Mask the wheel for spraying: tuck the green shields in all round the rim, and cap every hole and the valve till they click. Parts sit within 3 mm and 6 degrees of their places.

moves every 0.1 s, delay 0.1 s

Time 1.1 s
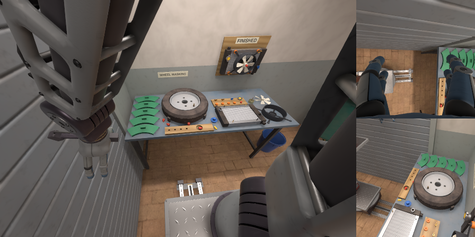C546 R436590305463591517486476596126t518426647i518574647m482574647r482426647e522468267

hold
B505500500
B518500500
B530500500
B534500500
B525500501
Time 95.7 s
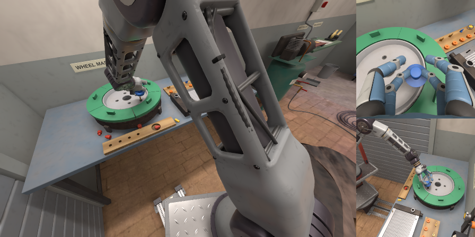C546 R440592409495562578600500507040t518472647i518528646m482518649r482482649e497492307

R453514506502489501500
R462513504502491501500
R473510503501493501500
R482507502501495500500
R491503501
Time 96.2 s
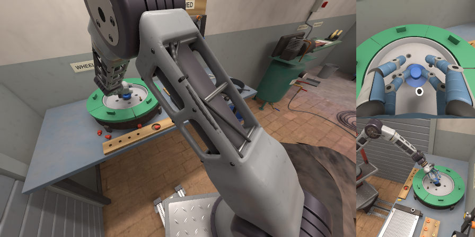C546 R419598411481560578597500524040t518472647i518528646m482518649r482482649e487503312

hold
hold
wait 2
R499504506500500501500
R498508512
R498510512
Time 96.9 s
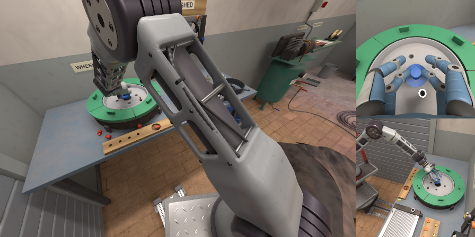C546 R418600413480560578597500525040t518472647i518528646m482518649r482482649e485506314

R498508508
R499508504
R500510502
R500510501
R500510500
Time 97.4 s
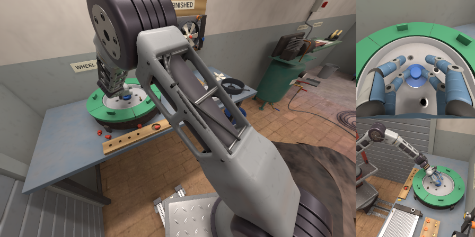C546 R417604416480560578597500525040t518472647i518528646m482518649r482482649e484509316

R500506500
hold
hold
R500505500
R500509500
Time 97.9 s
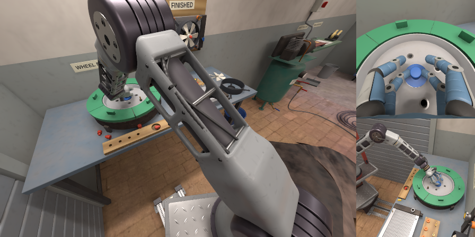C546 R417607416480559578597501525040t518472647i518528646m482518649r482482649e483511317

R500511500
R500513500500500500500
R501513500
hold
hold
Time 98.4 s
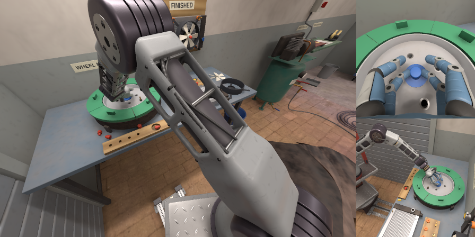C546 R417607416480558579597501525040t518472647i518528646m482518649r482482649e482511317

R500508500
R500503500
R500499501
R500497501
R500496501
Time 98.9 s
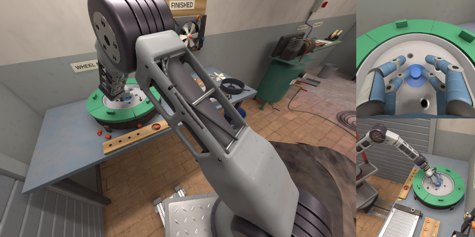C546 R417607416480559578597501525040t518472647i518528646m482518649r482482649e483510316

hold
hold
Rm500503500r500497500
Rm500514500r500489500
Rm500517499r500485500
Rm500516499
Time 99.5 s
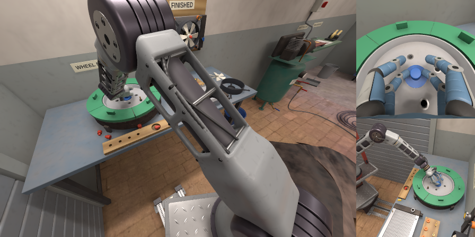C546 R417606416480559578597501525040t518472647i518528646m482524649r482477649e483510316

Rm500502499r500498499
R500501499m500495499r500504498
Rm500492499
Rm500495499r500503498
Rm500497499
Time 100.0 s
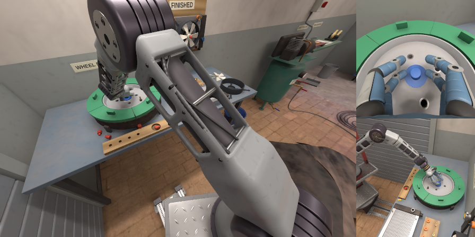C546 R417606416480559578597501525040t518472647i518528646m482527647r482473647e483510316

hold
hold
R501492499t500501500i500499500m500499499r500501500
R503484496t500502500i500498500
R508483486500500499500
R514490475500499498500t500501500m500501500
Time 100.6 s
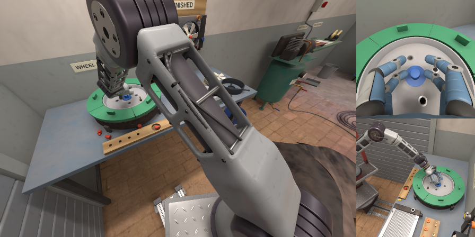C546 R418602415480559578597501525037t518474647i518527646m482525646r482474647e484508315

R521493463501499498500
R526495455501499497500r500499500
R528496449500498497500
R530497448500496497500
R531498447499493497500
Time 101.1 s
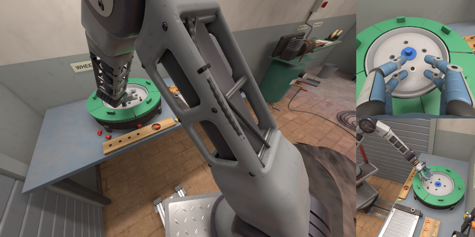C546 R431599390479559578596496529036t518474647i518526646m482526646r482474647e493491301

R532500448498490497500
R531502448497490499500
R530506449496491500500
R527517456495492501500
R522528466495494501500
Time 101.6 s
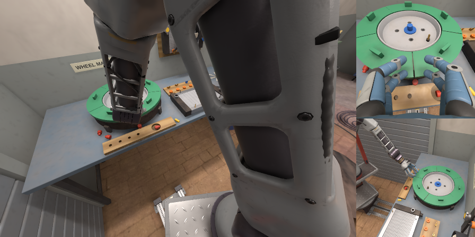C546 R445600365469563571590496543036t518474647i518526646m482526646r482474647e503481291

R513534479495495501500
R506532490496496500500
R503526497
R501517498499499501500
R500509499499499501500
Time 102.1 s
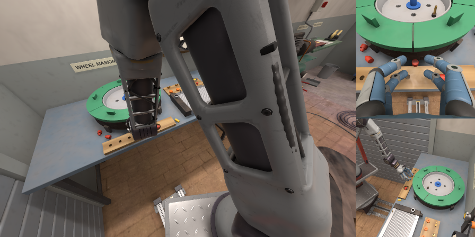C546 R451616357463567565587500550036t518474647i518526646m482526646r482474647e498485296

hold
hold
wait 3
Rt500488500i500510500
Rt500470500i500528501
Rt500473502
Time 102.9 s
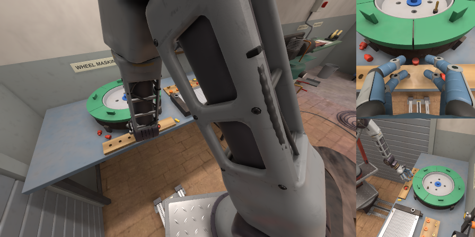C546 R451617357463567564587500550045t518469647i518530647m482526646r482474647e498486297

Rt500473499i500529498
Rt500474495i500529494
Rt500475493i500526493
Rt500480494i500520494
Rt500486495i500514495
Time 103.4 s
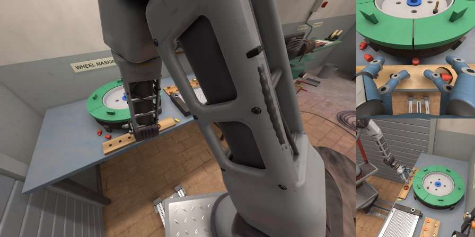C546 R451617357463567564587500550126t518422642i518576642m482526646r482474647e498486297

Rt500489496i500510497
Rt500489495i500509497
Rt500490495i500508497
Rt500490494i500508496
R500501501i500508496
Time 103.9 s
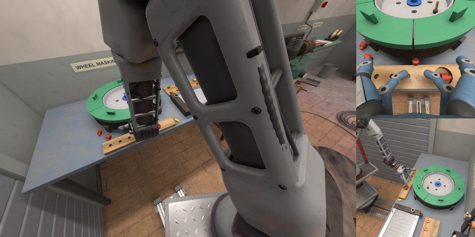C546 R451617357463567564587500550126t518406635i518590637m482526646r482474647e498486297

R497503506t500497498i500508496
R493507512i500506497
R492509515t500502500
R492509515
R493507512t500502500
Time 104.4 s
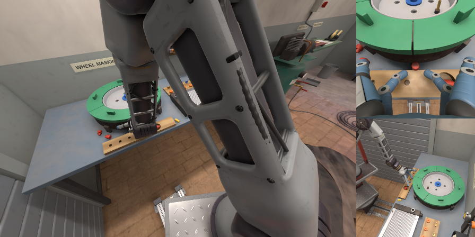C546 R448620363463567564587500550126t518403633i518599632m482526646r482474647e495489301

R494506510
R495505508
R496505507
R498503504
R499501502
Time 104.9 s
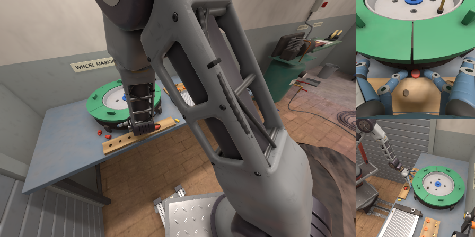C546 R445623367463567564587500550126t518404633i518599632m482526646r482474647e493492304

hold
hold
Rm500490500r500508500
Rm500485501r500516500
Rm500485500r500516500
hold
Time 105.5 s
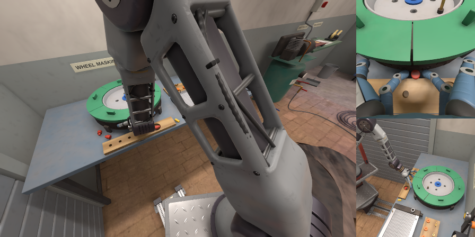C546 R445623367463567564587500550126t518404633i518599632m482517647r482482647e493492304

Rm500487498r500513498
Rm500482495r500518495
hold
hold
hold
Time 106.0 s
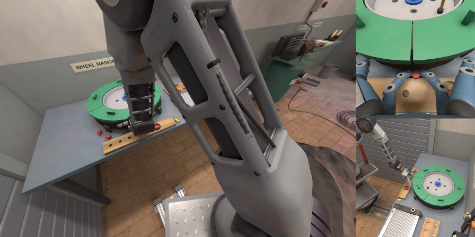C546 R445623367463567564587500550126t518404633i518599632m482516649r482484649e493492304

Rt500499500
hold
hold
hold
hold
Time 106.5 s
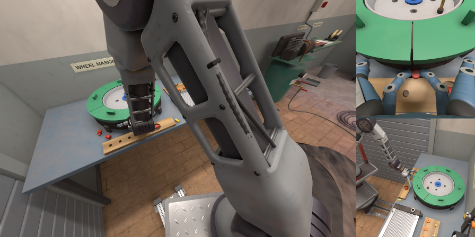C546 R445623367463567564587500550126t518403633i518599632m482516649r482484649e493492304

hold
hold
hold
hold
hold
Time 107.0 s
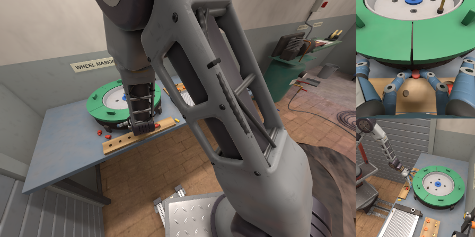C546 R445623367463567564587500550126t518403633i518599632m482516649r482484649e493492304

hold
hold
hold
hold
hold
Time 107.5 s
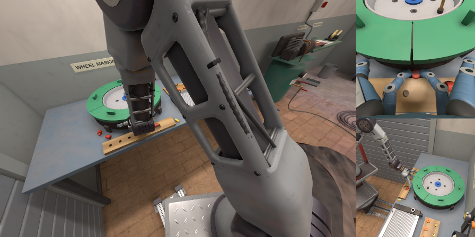C546 R445623367463567564587500550126t518403633i518599632m482516649r482484649e493492304

hold
hold
R500494500
R501487497
R505481492
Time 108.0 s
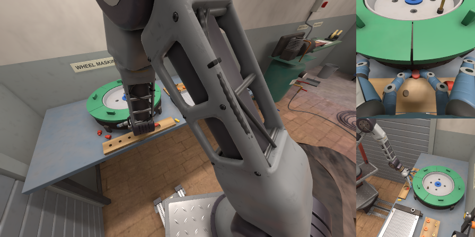C546 R445622366463567564587500550126t518403633i518599632m482516649r482484650e494492303

R508478487
R506470489500502500500
R502462495500504500500
R496456505501507500500
R489456516501508500500
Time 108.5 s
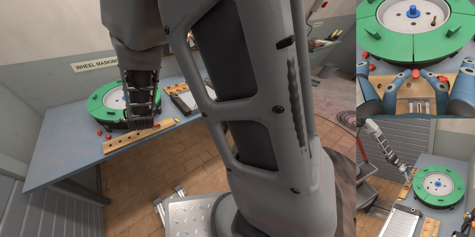C546 R448605362465567566588500547126t518403633i518599632m482516649r482484650e505480291

R478469531501509500500
R469484544501509500500
R465496549501508500500
R467501547501508500500
R473508539501507500500
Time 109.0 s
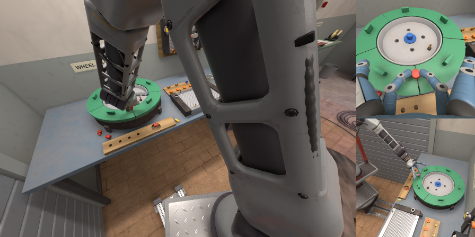C546 R436594379474565571594500534126t518403633i518599632m482516649r482484650e501483294

R480514529501506500500
R489516517501504501500
R495515506500503501500
R500508501
hold
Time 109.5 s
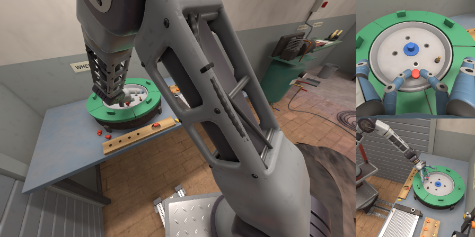C546 R427601393481565574597500524126t518403633i518599632m482516649r482484650e490494303

hold
hold
R500500500
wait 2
R498500507
R496501514
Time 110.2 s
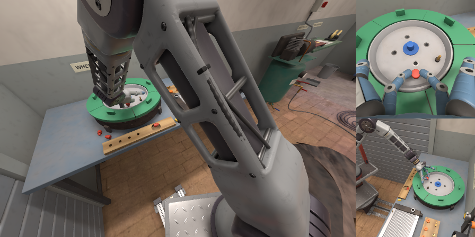C546 R427601393481565574597500525126t518403633i518599632m482516649r482484650e490494303

R495502518
R495501518
R495501516
R497503513
R498506507
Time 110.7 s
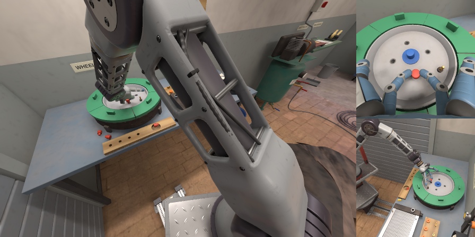C546 R424602402481565574597500525126t518403633i518599632m482516649r482484650e489499309

R499507503500500500500
R500507500
R500506500
R500506499
R500507499
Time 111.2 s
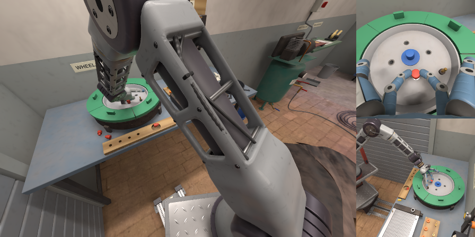C546 R424604403481565574597500525126t518403633i518599632m482516649r482484650e488500310

R501509499
R501510500
R500506501
R500503500
hold
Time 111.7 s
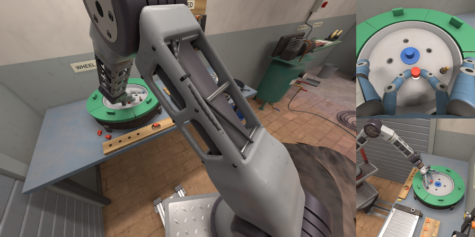C546 R424607403481565574597500525126t518403633i518599632m482516649r482484650e487501310

hold
R500502501
R499503502
R500504499
R501503496
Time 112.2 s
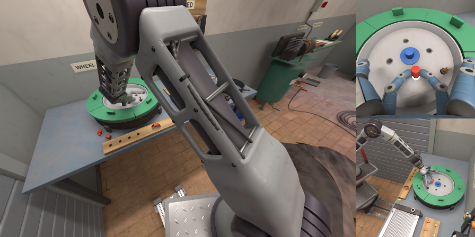C546 R424607403481565574597500525126t518403633i518599632m482516649r482484650e487502311

R501503498
R500505501
R500505500
R501504496
R501504496
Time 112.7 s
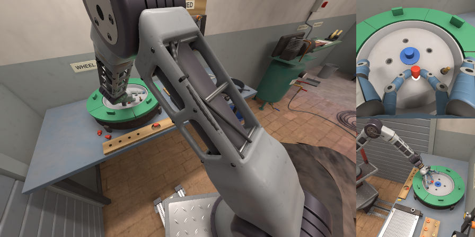C546 R424607403481565574597500524126t518403633i518599632m482516649r482484650e487502311

R500504498
hold
hold
hold
R500504500
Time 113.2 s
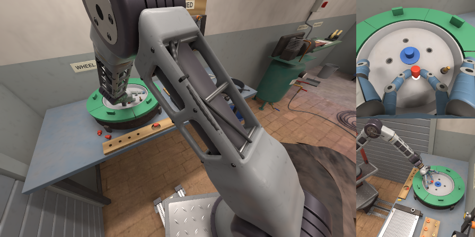C546 R424607403481565574597500524126t518403633i518599632m482516649r482484650e487502311

hold
R501504498
R501504496
R500504498
R500505500
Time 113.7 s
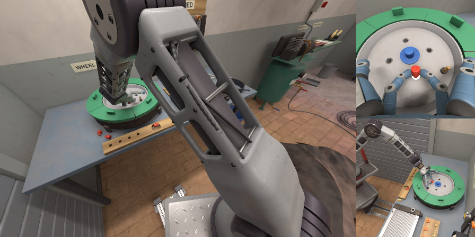C546 R424607403481565574597500524126t518403633i518599632m482516649r482484650e487502311

R500505499
R501504496
R501505497
R500505498
R500505499
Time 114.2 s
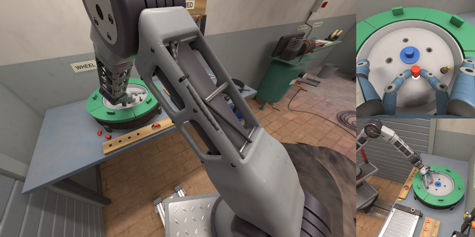C546 R424608403481565574597500524126t518403633i518599632m482516649r482484650e487502311

hold
hold
Rt500523512i500493505m500513500r500489500
Rt500547518i500485510m500517499r500483500
Rt500550517i500487509r500482500
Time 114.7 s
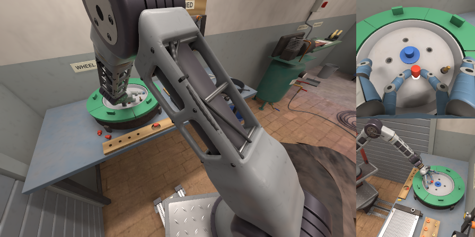C546 R424608403481565574597500524126t518423644i518593637m482521649r482480649e486502311

Rt500543506i500476512m500519499r500479500
Rt500530498i500471512m500513500r500482501
Rt500520495i500470510m500500501r500488502
Ri500474506m500490501r500500503
Ri500481502m500487501r500512503
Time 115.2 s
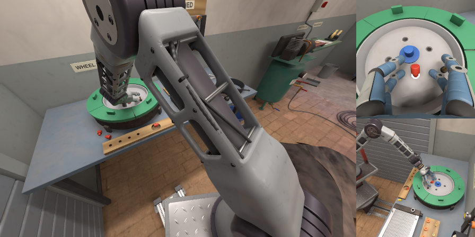C546 R424608403481565574597500524072t518472647i518560651m482537649r482467649e486502311

R499502500i500485500m500482500r500512503
Ri500488499m500492500r500514502
Ri500489498m500497500r500520498
Ri500490497m500502500r500523494
R502503502i500490497m500503500r500517495
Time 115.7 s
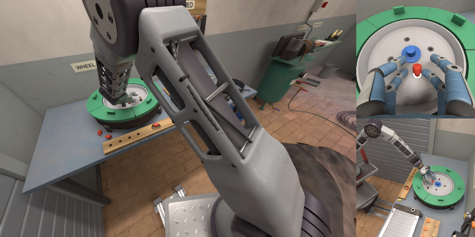C546 R424608402480565573597501525048t518474646i518538651m482522649r482476653e487502311

R502496502i500491496r500506496
R501486501i500493497r500492497
R500482500500500499500m500502500r500487499
R500485500m500502498r500488499
R500492500
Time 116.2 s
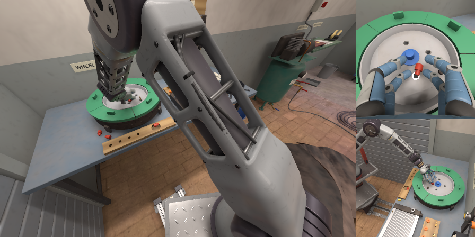C546 R424603403481565573597500525037t518474646i518527647m482525649r482480648e488500310

Rr500496499
Rm500501499r500498499
hold
Rr500499500
Rr500499500
R500499500t500499500m500501500r500498500
R500494501499502502500
R500490501497505504500
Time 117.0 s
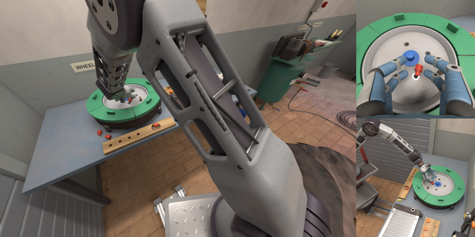C546 R424602403482565573597500525037t518474646i518527647m482526647r482474647e489499309

R502491501495510508500
R503496501493515513500
R504499501493520518500
R505500501494523522500
R505500500494525524500
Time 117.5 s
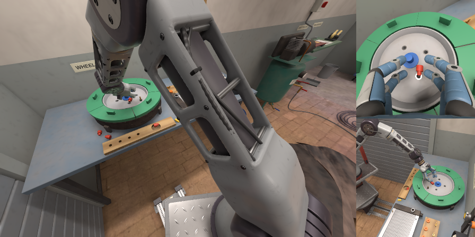C546 R425598403484569571598520503037t518473646i518527647m482527647r482473647e490497308

R505501499495526524500
R505501499495527524500
R505502499495527524500
R504501498495527524500
R503502497495526523500
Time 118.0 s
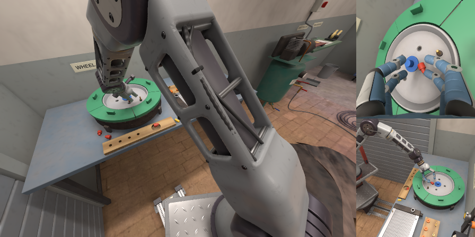C546 R429599403488570571566559454037t518473646i518527647m482527647r482473647e491497308

R502502497495526523500
R502502497495527524500
R501502497496527524500
R501502497496527523500
R500502497495527523500
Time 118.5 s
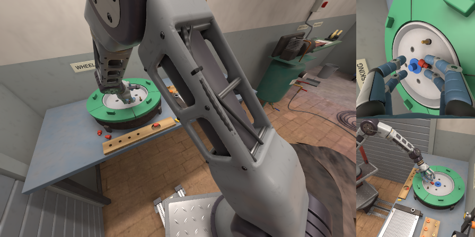C546 R430600401491571570508570429037t518473646i518527647m482527647r482473647e490497308

R500501497495527523500
R499502497496527523500
R498502497496528523500
R497501497495528523500
R497501498495527523500
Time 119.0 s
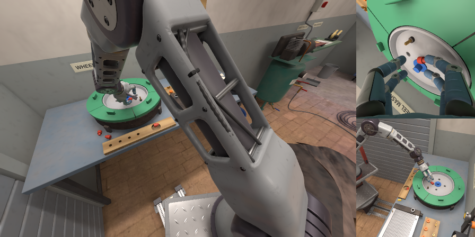C546 R429601400495574567446554436037t518473646i518527647m482527647r482473647e489498308

R497501498496527522500
R496501499497528522500
R495500499497528522500
R496500500496528522500
R496499500496528522500
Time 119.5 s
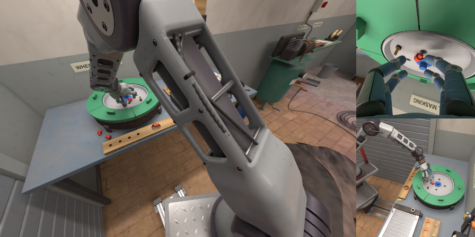C546 R427601399497577564408523468037t518473646i518527647m482527647r482473647e488499308

R495500501497529522500
R495500501497529521500
R495500502497528521500
R495499502497528521500
R495499503497529521500
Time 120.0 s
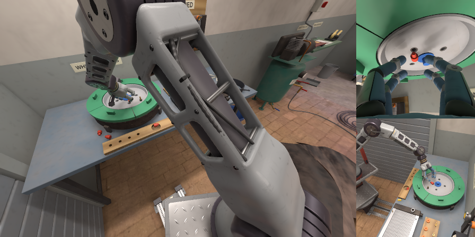C546 R425601400498580560405480523037t518473646i518527647m482527647r482473647e486501309

R496499503497529521500
R496499504497529521500
R497499505497529520500
R497499505497530520500
R498499505497530520500
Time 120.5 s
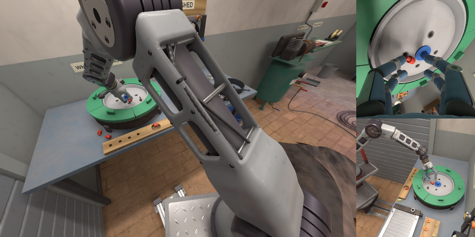C546 R423601402499583556443453567037t518473646i518527647m482527647r482473647e485504311

R498498505497530520500
R499498506497530519500
R500498506496530519500
R501499506496530519500
R501499505496530518500
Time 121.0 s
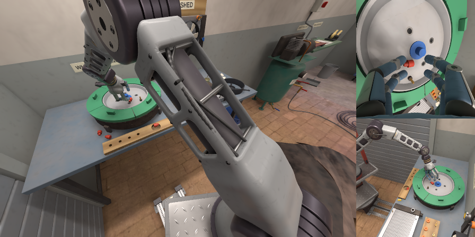C546 R422600404498586552505448586037t518473646i518527647m482527647r482473647e486505314

R502499505496530518500
R503499506496531518500
R503499506496531518500
R503500505496531518500
R504500504496531517500
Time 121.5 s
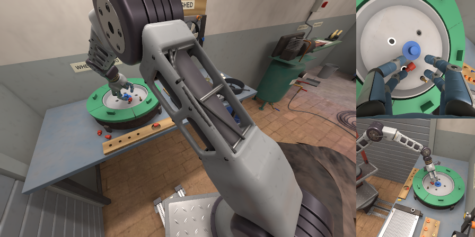C546 R423600407497588547559464572037t518473646i518527647m482527647r482473647e487507316

R505500504495531517500
R505501504495531517500
R506501503495531516500
R505502502495531515500
R506501502495529515500
